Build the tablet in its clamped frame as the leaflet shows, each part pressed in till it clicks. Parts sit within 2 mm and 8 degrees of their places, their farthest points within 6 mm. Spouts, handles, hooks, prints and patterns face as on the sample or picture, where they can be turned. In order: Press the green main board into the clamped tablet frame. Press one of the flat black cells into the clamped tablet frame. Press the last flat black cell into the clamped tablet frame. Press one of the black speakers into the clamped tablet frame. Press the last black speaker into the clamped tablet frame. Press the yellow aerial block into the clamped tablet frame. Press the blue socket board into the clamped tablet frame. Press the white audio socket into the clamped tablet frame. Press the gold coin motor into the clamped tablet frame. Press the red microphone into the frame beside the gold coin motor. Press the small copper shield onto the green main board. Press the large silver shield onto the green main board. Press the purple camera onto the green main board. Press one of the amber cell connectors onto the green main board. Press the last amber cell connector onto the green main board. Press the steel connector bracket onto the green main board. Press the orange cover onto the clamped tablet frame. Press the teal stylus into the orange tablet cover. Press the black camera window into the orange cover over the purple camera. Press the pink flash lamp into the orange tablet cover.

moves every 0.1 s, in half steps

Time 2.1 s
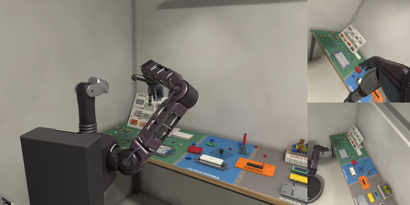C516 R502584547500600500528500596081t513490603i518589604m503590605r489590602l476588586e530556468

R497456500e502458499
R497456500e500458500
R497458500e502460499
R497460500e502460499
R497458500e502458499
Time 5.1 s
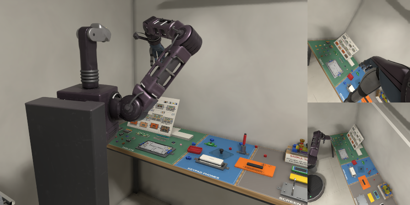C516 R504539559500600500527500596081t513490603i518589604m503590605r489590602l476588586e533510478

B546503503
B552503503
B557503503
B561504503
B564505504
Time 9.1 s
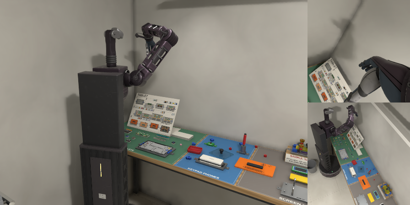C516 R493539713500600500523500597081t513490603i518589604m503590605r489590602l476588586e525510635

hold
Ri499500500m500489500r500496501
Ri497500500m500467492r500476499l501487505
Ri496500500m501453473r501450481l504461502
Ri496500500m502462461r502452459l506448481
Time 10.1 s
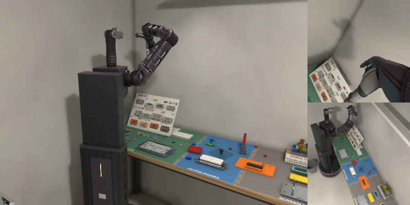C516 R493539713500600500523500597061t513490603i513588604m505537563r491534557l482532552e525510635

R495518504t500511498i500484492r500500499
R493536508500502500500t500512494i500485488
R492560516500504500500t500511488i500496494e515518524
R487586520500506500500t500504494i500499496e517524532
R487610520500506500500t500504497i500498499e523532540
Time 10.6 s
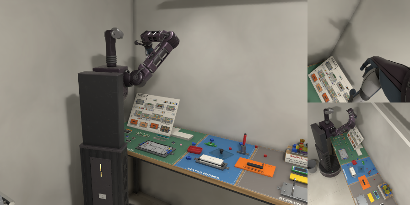C516 R491555716500600500526500597036t513506595i513572595m505537563r491534556l482533550e527513639

R488622514500508500500t500508501i501489496m500500498r500500498l500500499e521536544
R488628507500508500500t500502498i500499500m500499500r501500500l500501500e518538547
R489628498500508500500t500506499i501495499m500500499r500500499l500500499e518546551
R489628496500508500500t500497497i500505500m500500501r500500501l500500501
R490628493500508500500
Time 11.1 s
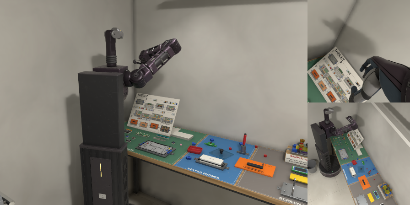C516 R489586717500600500532500595028t513511594i513566593m505537562r492534555l482533550e532524653

R490630490500508500500i499505500
R490628487501508502500e497554562
R491628484501508502500e494564565
R491626482500508500500e488576567
R492628479502510499500e491590564
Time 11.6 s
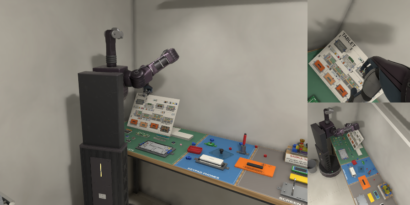C516 R487624713500600499540501592034t513508592i512571593m505537562r492534556l482533551e531540670

R490628477502510499500e487598560
R491624474500508500500e484602549
R490624473500508500500e483608540
R490624470502508499500e480614533
R488624467502508499500e472614523
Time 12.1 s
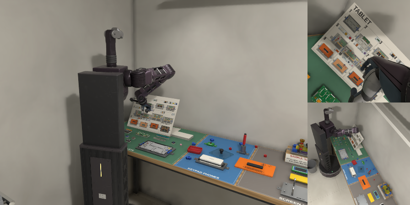C516 R485658706500600500547500588034t513508592i512571593m505537562r492534556l482533551e526568683

R488622464500508500500e471612512
R484618462500508500500e474612499
R484602462500508500500e469592498
R485582466500508500500e464568502
R489554478500506500500e473544500
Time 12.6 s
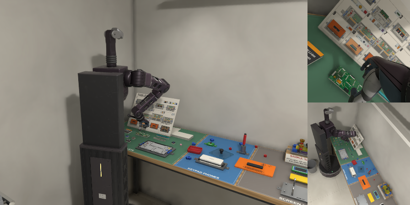C516 R481686697500600500553500585034t513508592i512571593m505537562r492534556l482533551e517594685

R493532488e486526498
hold
hold
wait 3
R497500500
R497498500
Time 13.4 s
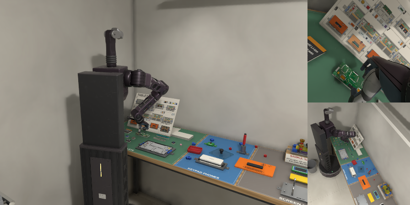C516 R481688696500600500554500584034t513508592i512571593m505537562r492534556l482533551e515598684

hold
R497498500
hold
hold
R498514501
R500526503502502499500e505528484
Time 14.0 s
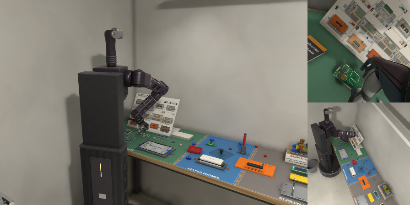C516 R480690697500600500554500584034t513508592i512571593m505537562r492534556l482533551e515598684

R500524503e512530479
R500516500t500505499i501495499e511522482
R499508498500500500500t500505498e509514486
R497504500e509510488
Rt500504499i500495499
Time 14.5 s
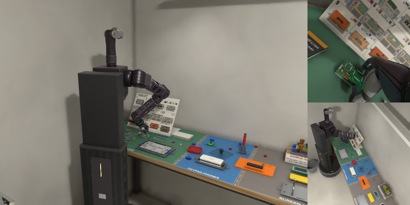C516 R481693697500600500555500584027t513513590i513566592m505537562r492534556l482533551e517604680

Rt500504500i500495500
Rt500500501i500499499l500500499
Rt500503500i500497499m500500499r500500499
Rt500504499m500500497r500500497l500500498
Ri501495499l501500498
R499502498t501504499m500500497r500500497l501500498
Rm500500497l501500498
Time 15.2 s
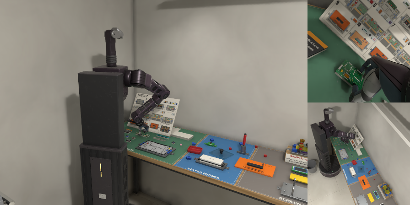C516 R481693697500600500555500584025t513513591i514565591m505537559r492534553l482533548e517604680

Rr500500498l500500498
Rt500505499m500500498r500501498
hold
Rt500506499i500494499m500500498r500501498l500501498
R499496496500492500500
R501484492500476500500m500500498r500501498e529490486
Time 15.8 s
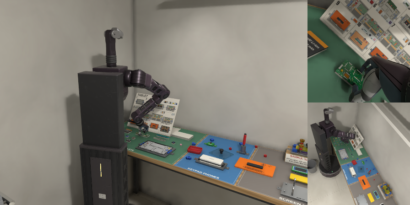C516 R481693697500600500554500584025t513513591i513565591m505537556r492535549l482534545e518604680

R512472479500462500500e554484469
R525466456500452500500m500501498l500501499e576478448
R540468430500452500500e592480419
R552476409500458500500r499501499l500501499e600488383
R556484398501472502500e593494355
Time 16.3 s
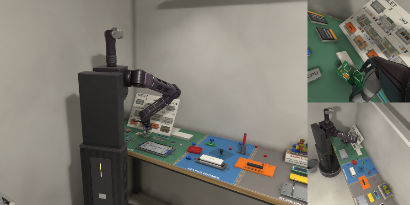C516 R489686683500600500517500599025t513513591i513565592m505538553r492536548l482535543e538600662

R560490393501486502500e579494338
R561498392500504500500e555492341
R562502393500522500500e532490356
R560508403500536500500e515492384
R551514414500546500500e504500415
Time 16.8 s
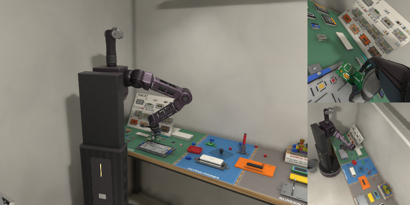C516 R505685654500600500525500597025t513513591i513565592m505538553r491536547l482535543e551598623

R538518437500548500500e494512452
R524522462499544498500e489522478
R510518483499532498500e490524493
R501508494
R497502500500504500500
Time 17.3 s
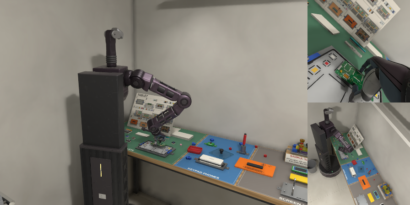C516 R511689644500600500554500584025t513513591i513565592m505538553r491536547l482535543e549602617

hold
hold
R498500501506500505500
R498502501512500509500
R498506501509500506500
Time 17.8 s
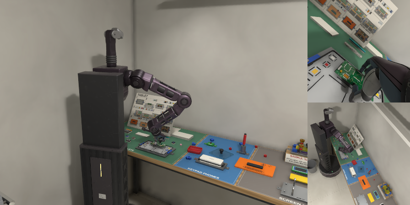C516 R511690645497600505555498584025t513513591i513565592m505538553r491536547l482535543e549601616

R498508501
R498508501
R498506501
R498504501
R498502501
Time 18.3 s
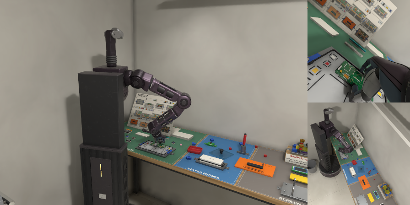C516 R511691645496600506555497584025t513513591i513564591m505538553r491536547l482535543e548603616

hold
hold
Rt500509497i501492498
R498502501t500507498i501494499
R500502503501500502500t500502500i500498500
Rt500498500i500501500
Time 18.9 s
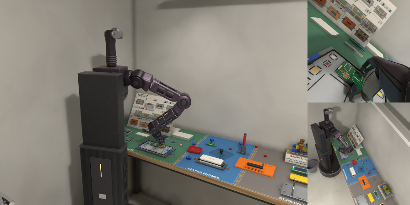C516 R511691645496600507555496584025t513514591i513565591m505538553r491536547l482535543e548603616

Rt498497500i500503500
R498502501t498497500
Rt499498500
Rt501499500i499503501
Ri499504501
hold
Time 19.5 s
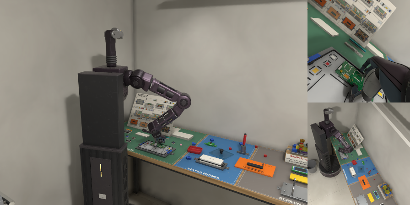C516 R511692645495600508555496584030t513510591i513567591m505538553r491536547l482535543e548603616

Ri499504501
Ri499504501
Ri499504501
R501500502497500500500i499505502
R500496503495500496500
R500494503492500496500t500504500i500496502m500499509r500498508l501498507
R501494502491500494500t502513500i502489500
R504498499491500494500
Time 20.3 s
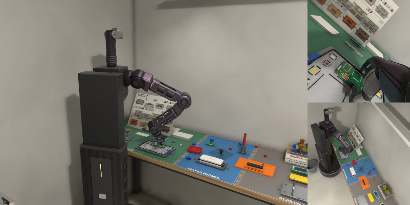C516 R511691645498600503555499584023t513515591i513565593m505536560r491534553l482533548e549602616

R502500499495500496500t501509500i500500499
Rt500504499m500500501
R498500501t500502499
Rt500498499
Rt500499500
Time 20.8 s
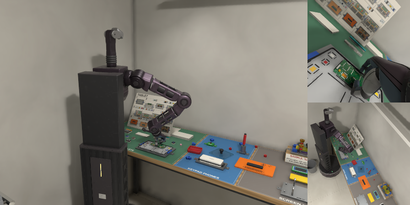C516 R512691644500600500555500584015t514523590i513564592m505537562r491534555l482533550e549602616

Rt500501500
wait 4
Rt500499500
Rt500498500i501497499
Rt500500501i501495499
Rt500501500i500495500
Ri500496500
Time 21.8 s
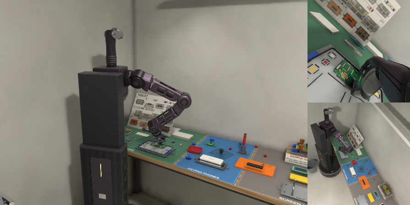C516 R512691644500600500555500584012t514524591i514560591m505537562r491534555l482533550e549602616

Ri500496501
Ri500495500
Rt500501500i501495500
Rt500496500i501495500
Rt500496500i501495500
